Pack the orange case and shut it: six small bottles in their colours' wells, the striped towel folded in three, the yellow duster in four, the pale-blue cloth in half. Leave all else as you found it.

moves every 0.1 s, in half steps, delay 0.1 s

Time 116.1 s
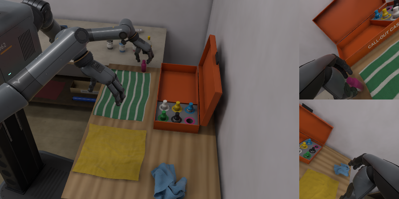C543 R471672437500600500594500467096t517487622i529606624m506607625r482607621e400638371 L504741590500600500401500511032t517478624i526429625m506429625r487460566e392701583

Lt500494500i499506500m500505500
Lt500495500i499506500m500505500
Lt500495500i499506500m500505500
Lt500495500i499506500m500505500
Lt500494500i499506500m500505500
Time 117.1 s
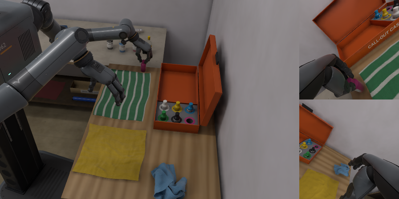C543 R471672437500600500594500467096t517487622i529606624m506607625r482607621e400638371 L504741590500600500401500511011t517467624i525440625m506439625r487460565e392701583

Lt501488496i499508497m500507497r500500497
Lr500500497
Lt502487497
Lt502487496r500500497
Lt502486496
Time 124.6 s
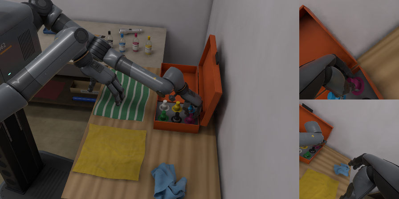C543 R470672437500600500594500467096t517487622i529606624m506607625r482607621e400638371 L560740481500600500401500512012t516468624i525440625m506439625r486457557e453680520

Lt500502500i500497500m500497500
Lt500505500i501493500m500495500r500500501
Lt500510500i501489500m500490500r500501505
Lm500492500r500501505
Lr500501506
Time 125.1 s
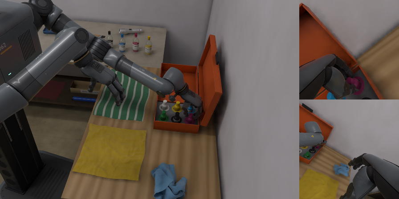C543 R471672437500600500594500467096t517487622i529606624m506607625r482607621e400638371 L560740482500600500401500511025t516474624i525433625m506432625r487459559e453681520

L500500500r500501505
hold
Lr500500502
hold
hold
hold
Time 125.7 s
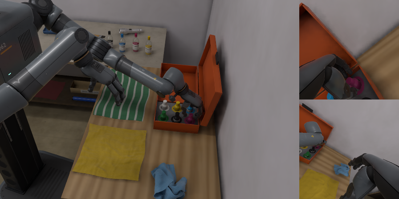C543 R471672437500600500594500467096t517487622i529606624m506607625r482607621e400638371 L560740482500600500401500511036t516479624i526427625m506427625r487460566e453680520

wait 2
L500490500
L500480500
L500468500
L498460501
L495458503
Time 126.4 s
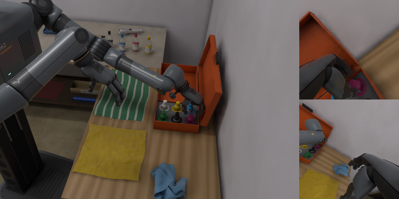C543 R471672437500600500594500467096t517487622i529606624m506607625r482607621e400638371 L560735482500600500401500511036t516479624i526427625m506427625r487460566e453681522

L485462506500502500500
L462470515500510500500
L439480526498520501500
L425488534499524503500e457554582
L419494535501524502500
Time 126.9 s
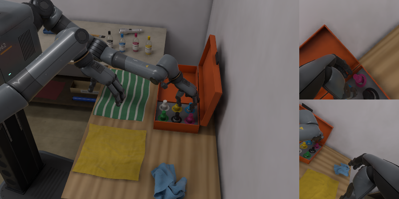C543 R471672437500600500594500467096t517487622i529606624m506607625r482607621e400638371 L550727486501600500402501521036t516479624i526427625m506427625r487460566e449689533

L418500533501524502500
L419502532501524502500
L418502530499524503500
L419502532498524501500
L418502533500524500500
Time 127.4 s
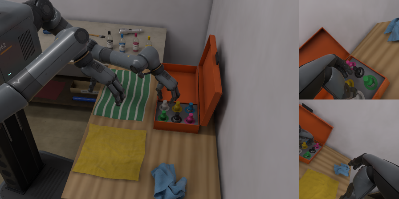C543 R471672437500600500594500467096t517487622i529606624m506607625r482607621e400638371 L528727495501600500409500542036t516479624i526427625m506427625r487460566e435700552

L418502530501524502500
L421504522499526503500
L425506517499528503500
L428510511499532503500
L429512508499534503500
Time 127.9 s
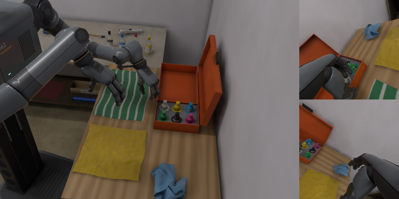C543 R471672437500600500594500467096t517487622i529606624m506607625r482607621e400638371 L506728502501600500422500563036t516479624i526427625m506427625r487460566e419704567

L431512507501534502500
L430512506500534500500
L429512504498534501500
L430512503499534503500
L431510505501534502500
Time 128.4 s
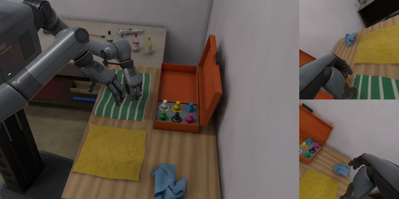C543 R471672437500600500594500467096t517487622i529606624m506607625r482607621e400638371 L487731503501600500446500584036t516479624i526427625m506427625r487460566e408702578

L431510505501534502500
L431512505499534503500
L430512506499534503500
L430512506500534500500
L431510505500534500500
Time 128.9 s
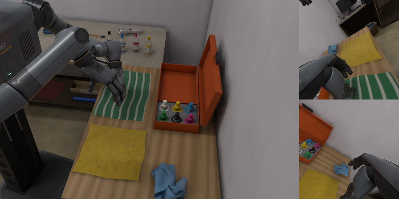C543 R471672437500600500594500467096t517487622i529606624m506607625r482607621e400638371 L468734505500600500476500597036t516479624i526427625m506427625r487460566e399697586

L445508504501528502500
L460506502499518503500
L480504502499510503500
hold
L500500500500500500500
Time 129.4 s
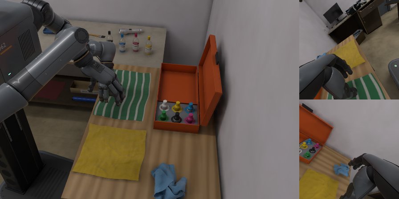C543 R471672437500600500594500467096t517487622i529606624m506607625r482607621e400638371 L457736505500600500495500600036t516479624i526427625m506427625r487460566e394693591

hold
hold
hold
R499500503
R499504507504498500500
R500506512509498500500
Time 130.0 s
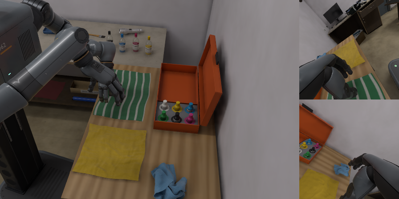C543 R471672437500600500594500467096t517487622i529606624m506607625r482607621e400638371 L457736505500600500494500600036t516479624i526427625m506427625r487460566e394693591

R498510517513498499500
R496512525518496499500e493508495
R496514534522496499500e494510494
R495514540530496499500e491518496
R493514545535494501500e486522492
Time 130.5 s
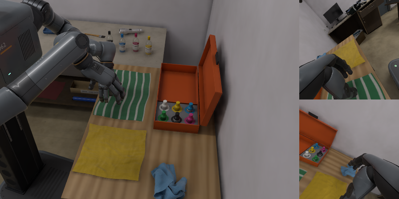C543 R470675444501599514595504470096t517487622i529606623m506607625r482607621e399641370 L457736505500600500494500600036t516479624i526427625m506427625r487460566e394693591

R491512549539496501500e486522492 Le498504497
R488506555544498500500e483524491
R485502559549498502500e483528491 L500500500e502506499
R484492562554500502500e482526492
R483486560558502504500e478534490
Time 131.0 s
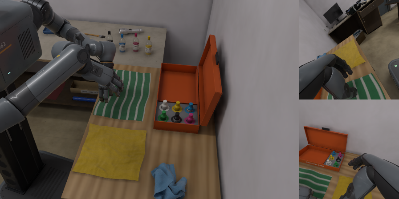C543 R468677459499587550596514477096t517487622i529606623m506607625r482607621e395647368 L457736505500600500494500600036t516479624i526427625m506427625r487460566e394693590

R483474556564504507500e473534490
R483466551569506509500e473534492
R485454543574510509500e466536489
R489444529578512511500e466536492
R495436515581516514500e463536491
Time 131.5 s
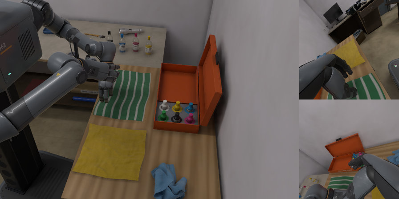C543 R463667476499543590594531486096t517487622i529606623m506607625r482607621e388656366 L457736505500600500494500600036t516479624i526427625m506427625r487460566e394693590

R502430496582520515500e461538492
R509428474585522516500e461534497
R513430454588526517500e456534495
R520438429591530518500e454534496
R522446405593532518500e453534499
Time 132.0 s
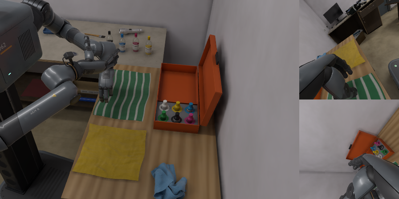C543 R465646472517468593587549500096t517487622i529606623m506607625r482607621e378665364 L457736505500600500494500600036t516479624i526427625m506427625r487460566e394694590

R531460377596538524500e452534500
R537470355600538531500e455530502
R544488355591534535500e466524505
R545504373578526536500e478520506
R543516393567520538500e487518505
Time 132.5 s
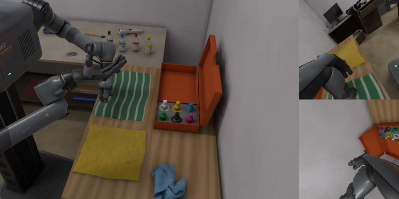C543 R475634437554420528577560522096t517487622i529606623m506607625r482607621e366672364 L457736505500600500494500600036t516479624i526427625m506427625r487460566e394694590

R541530406561516539500e491516505
R535544416559514540500e491514505
R528554424558512541500e491512505
R520564434555512540500e491512505
R513572446553510541500e491512505
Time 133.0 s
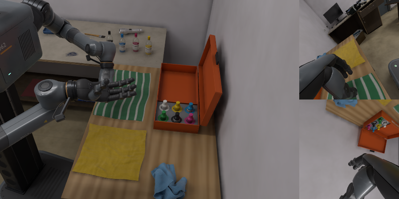C543 R486645409580444476560564548096t517487622i529606623m506607625r482607621e363676365 L457736505500600500494500600036t516479624i526427625m506427625r487460566e394694590

R507578459552508539500e491510505
R501580469551506540500e489510504
R494584473549506541500e489510504
R485586474551510542500e485512506
R474590466556518542500e479516507
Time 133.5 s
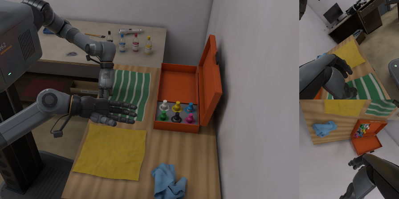C543 R487668397589494454541554573096t517487622i529606623m506607625r482607621e359679366 L457736505500600500494500600036t516479624i526427625m506427625r487460566e394694590

R463594455561526543500e473518509
R451598443567534545500e467520512
R439596438570542546500e462520515
R427592440570548546500e459520517
R422582448567548545500e459520517
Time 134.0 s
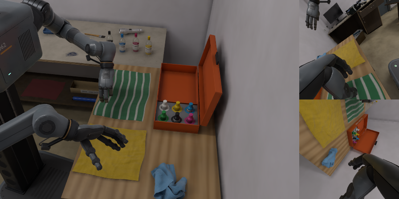C543 R475696384565557449548522585096t517487622i529606623m506607625r482607621e351684369 L457736505500600500494500600036t516479624i526427625m506427625r487460566e394694590

R422570459560544542500e462516517
R426558471553540537500
R432546481546536532500
R439536486541532527500
R447526488536526523500
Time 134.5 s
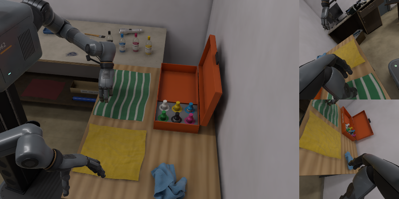C543 R453715375520595475576502566096t517487622i529606623m506607625r482607621e340688374 L457736505500600500494500600036t516479624i526427625m506427625r487460566e394693590

R455518493530520520500
R463514496522516515500
R473510497516512512500
R486504499509508508500
R493502499
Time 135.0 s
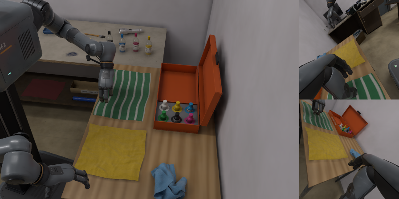C543 R440720374502600498586500550096t517487622i529606623m506607625r482607621e334688376 L457736505500600500494500600036t516479624i526427625m506427625r487460566e394693590

hold
R500500500500500500500
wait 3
Rr501492501
Rr503463497
Rr505438472
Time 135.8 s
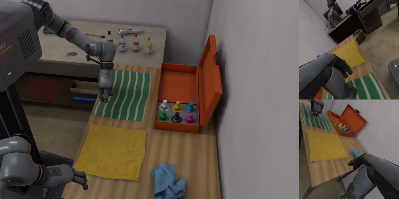C543 R439721374500600500587500549096t517487622i529606623m506607625r482605621e334688376 L457736505500600500494500600036t516479624i526427625m506427625r487460566e394693590

Rr504447451
Rr502473455
Rr500494476
hold
Rr500500495
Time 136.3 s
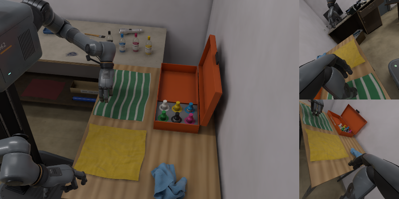C543 R440721374500600500587500549096t517487622i529606623m506607625r487540572e334688376 L457736505500600500494500600036t516479624i526427625m506427625r487460566e394693590

Rr500501496
L501500497 B500500501
R501500502 B500500502
R504500502r500500499 B500500503
R505498504500498500500 B500500505
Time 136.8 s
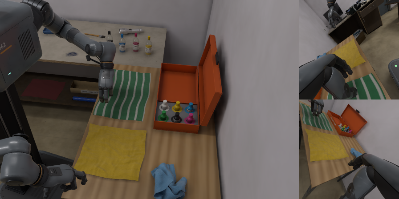C543 R440721374500600500587500549096t517487622i529606623m506607625r487541567e334688376 L457736505500600500494500600036t516479624i526427625m506427625r487460566e394694590

R505500504 L501500497500502500500 B500500506
R504500502 L500500496 B500500507
R504500502 L501500493500502500500 B500500507
R504500502 L502500492500502500500 B500500508
R504500502500498500500 L501500490500502500500 B500500509
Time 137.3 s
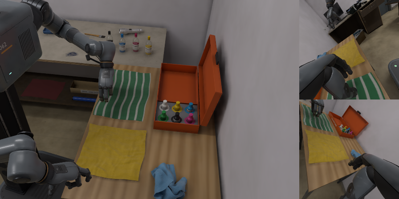C543 R443721377500600500586500552096t517487622i529606623m506607625r487541567e338688375 L457736506500600500493500600036t516479624i526427625m506427625r487460566e393694591

L501500490500504500500 B500500510
R502500503 L502500487 B500500511
R502500503 L502500487500504500500 B500500512
R504498502 L503500485500504500500 B500500513
R504500502 L503500485500504500500 B500500513
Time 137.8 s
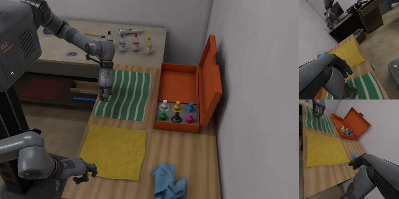C543 R448721381500600500583500556096t517487622i529606623m506607625r487541567e343689375 L457736507500600500492500600036t516479624i526427625m506427625r487460566e392695591

R504500502500498500500 L504500482500504500500 B500500514
L503498480500506500500 B500500515
R502500503 L503500480500506500500 B500500516
R502500503 L504500479500506500500 B500500517
R504500502 L504500479500506500500 B500500518
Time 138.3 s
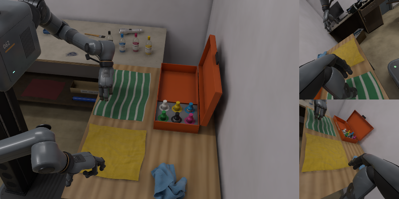C543 R455721387500600500579500561096t517487622i529606623m506607625r487541567e350689374 L457736508500600501492499600036t516479624i526427625m506427625r487460566e392696591

R504500502 L504500479500506500500 B500500518
R502500503500498500500 L504500475498506501500 B500500519
L504500475498506501500 B500500519
R501500502 L504500475500508500500 B500500520
Re503508505 L503500473499508498500 B500500521
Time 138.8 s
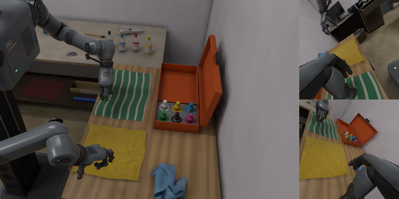C543 R462721395500600500574500567096t517487622i529606623m506607625r487541567e359689374 L457736509499600500491500600036t516479624i526427625m506427625r487460566e390698590

R504500502 L505498472499508498500 B500500522
L508498473500508500500 B500500522
R501500502 L507500471500508500500 B500500522
L506500469500508500500 B500500522
R499498503502498499500 L505500468500508500500 B500500523
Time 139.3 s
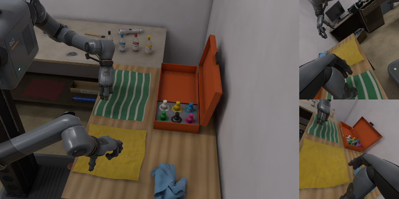C543 R470721405500600500569501573096t517487622i529606623m506607625r487541567e369690375 L457736509500600500490500600036t516479624i526427625m506427625r487460566e389700589

L506500469500508500500 B500500524
R502500503 L506500469500510500500 B500500524
L506500469500510500500 B500500524
L506500467498508501500 B500500524
L505500465498508501500 B500500525
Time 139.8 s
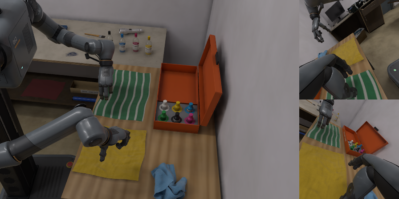C543 R477721416500600500561500579096t517487622i529606623m506607625r487541567e380690377 L456736510500600501490499599036t516479624i526427625m506427625r487460566e388701588

R501500502 L506498467499510498500 B500500525
L506498467499510498500 B500500525
L506500467500510500500 B500500525
L505500465500510500500 B500500526
L506500467500510500500 B500500526
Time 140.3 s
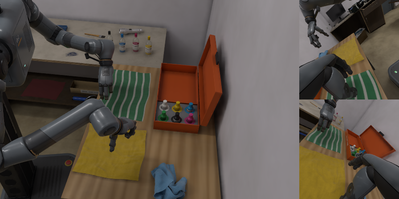C543 R484721428500600500554500584096t517487622i529606623m506607625r487541567e390690380 L456736510500600500489500599036t516479624i526427625m506427625r487460566e386703586

R500498500 L505500465500510500500 B500500525
L507500464500510500500 B500500525
L507500464500510500500e525506475 B500500525
L508498466500508500500 B500500525
L505498465499510498500 B500500525
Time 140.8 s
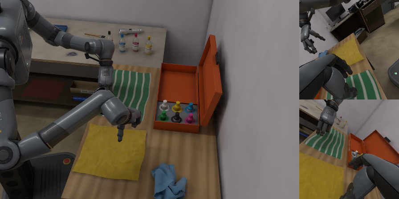C543 R489720441500600500545500589096t517487622i529606623m506607625r487541567e401690384 L456736511500600501489499599036t516479624i526427625m506427625r487460566e385703584

R499500498 L506500467499510498500 B500500525
L506500467500510500500 B500500525
L505500465500510500500 B500500524
R499500498 L507500464500508500500 B500500523
L508500466498508501500 B500500523
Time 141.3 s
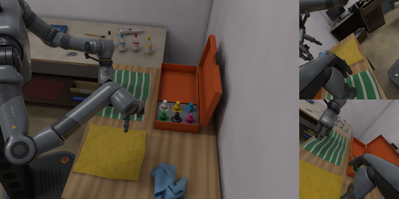C543 R493721454500600500537500593096t517487622i529606623m506607625r487541567e410690389 L456736511500600501489499599036t516479624i526427625m506427625r487460566e383703582

R499500498 L507498468498510501500 B500500523
L506498469500510500500 B500500523
L506500469500508500500 B500500522
R499500498 L506500469499508498500 B500500521
R500500496 L506500469499508498500 B500500521
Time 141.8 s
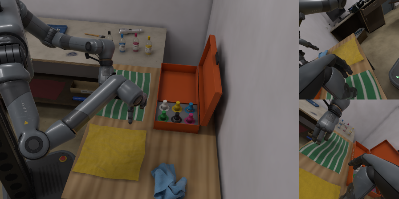C543 R496721466500600500528500596096t517487622i529606623m506607625r487541567e419690394 L456736511499600500489500599036t516479624i526427625m506427625r487460566e382702579

L506500469500508500500 B500500521
R499500498500502500500 L504498470500508500500 B500500520
R499500498 L505500472500508500500 B500500519
R498500497 L505500472500508500500 B500500518
L505500472500508500500 B500500518
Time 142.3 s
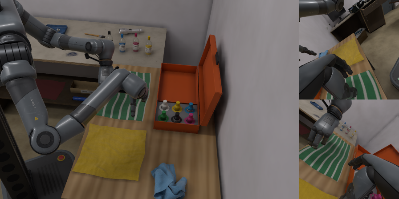C543 R497721476500600500522500598096t517487622i529606623m506607625r487541567e425690399 L456736510500600500489500599036t516479624i526427625m506427625r487460566e380702577

R501500497 L504498475500508500500 B500500517
R501498497 L505500476500508500500 B500500516
R500498496 L505500476499506498500 B500500515
R498500497500502500500 L503498477499506498500 B500500515
R499500498 L503498477500506500500 B500500514
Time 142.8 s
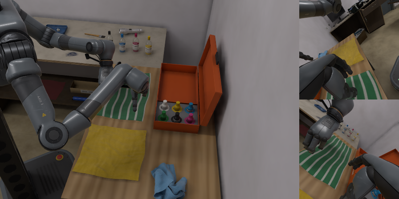C543 R498721484500600500516500599096t517487622i529606623m506607625r487541567e430690403 L456736510500600500490500600036t516479624i526427625m506427625r487460566e380701575

R499500498 L504500479500506500500 B500500513
R500500496 L504500482500506500500 B500500512
R502500495 L504500482500504500500 B500500511
R500500496 L502500483500504500500 B500500510
R500500496500502500500 L503500485500504500500 B500500509
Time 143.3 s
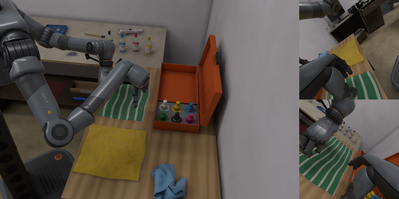C543 R498721490500600500512500599096t517487622i529606623m506607625r487541567e434690406 L456736509500600500491500600036t516479624i526427625m506427625r487460566e379700574

R500498496 L504500486500504500500 B500500509
R500500496 L502500487500504500500 B500500508
L500500488 B500500507
R500500496 L500498488500502500500 B500500505
R499498494500502500500 L501498490500504500500 B500500504
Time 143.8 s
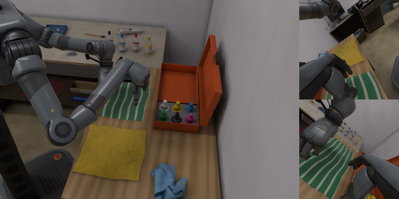C543 R498721493500600500509500600096t517487622i529606623m506607625r487541567e436690408 L457736509500600501491499600036t516479624i526427625m506427625r487460566e379699572

R499500494 L502500492 B500500503
R500500496 L501500493 B500500503
R501500497 L500500496
R501500497 L501500497499502498500
R500500496500502500500 L501500497
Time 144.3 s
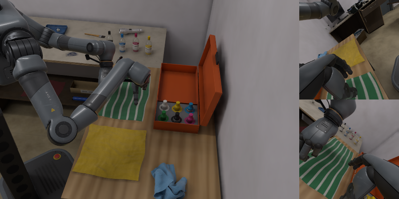C543 R498721493500600500509500600096t517487622i529606623m506607625r487541567e436689408 L457736508500600501491499600036t516479624i526427625m506427625r487460566e379698571

hold
R499498498 L501500497
hold
R499500498
hold
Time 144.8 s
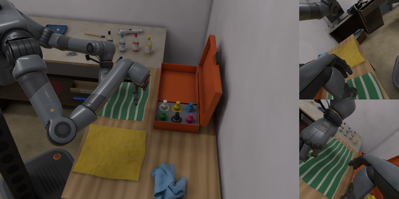C543 R498720493500600500510500600096t517487622i529606623m506607625r487541567e435689408 L457736507500600500492500600036t516479624i526427625m506427625r487460566e380698571

R500500500
hold
hold
R500508500t500504501i500497501m500496500 L496504498500502500500t500503500i500497500m500497500
R499518498t500509502i499491501m500491500 L494508494500506500500t500508500i501492500m500492500e505492509
R500530496500502500500t500511501i499489501m500488500 L490512490500508500500e507488512
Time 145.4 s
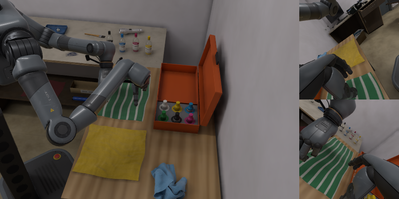C543 R498722493500600500510500600096t517489623i529604624m506605625r487541567e435689408 L456736506500600500494500600039t516481624i526426625m506425625r487460566e380698571

R502538495t500512501i499488500m500488500 L487516489500510500500e506490510
R500542496500502500500t500512500i499489500m500488500 L486518487500510500500
R498542497t500512500i499489500m500488500 L487518485500510500500
R500542496t500501500i500499500m500499500 L487518485498512501500
R500542496500502500500t500510500i500495500m500496500r500500499 L485518486500512500500
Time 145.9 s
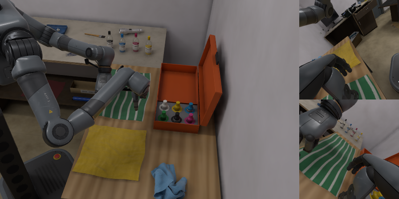C543 R498732491500600500511500599061t517508624i527585625m506586625r487541567e432692408 L453741503500600500503500600051t516487624i527420625m506419625r487460566e381697572

R501542497t500501500i500498500r500499500 L486518487500512500500
R501540497499502498500t500503500i500496500m500495500 L487518489500510500500
R501536497t500505500i500497500m500497500 L491518492500508500500
R501530497t501519497i499491499m500491498r500501498 L493518492500506500500
R499526498t500501500i500499500m500499500r500501500 L497516495
